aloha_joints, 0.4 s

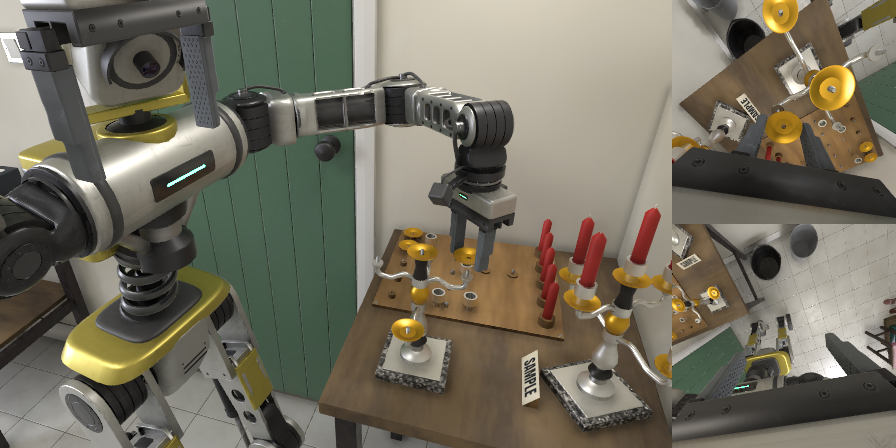R joints 165 39 -116 96 -32 110 -126, 285 -187 533, 0 0 -100, 0 -100 0, 110. L joints 90 46 -82 98 -89 98 -74, 461 211 232, 0 0 -100, -80 59 0, 47. Torso joints 448. Base. Camera 571 -433 648, -41 77 -50, 89 45 -3
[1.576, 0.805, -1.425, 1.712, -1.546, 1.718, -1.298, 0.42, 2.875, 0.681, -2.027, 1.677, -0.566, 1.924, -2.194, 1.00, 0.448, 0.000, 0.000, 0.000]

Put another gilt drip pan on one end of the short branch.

[1.554, 0.764, -1.436, 1.703, -1.568, 1.694, -1.269, 0.37, 2.876, 0.680, -2.027, 1.677, -0.565, 1.924, -2.194, 1.00, 0.448, 0.000, 0.000, 0.000]
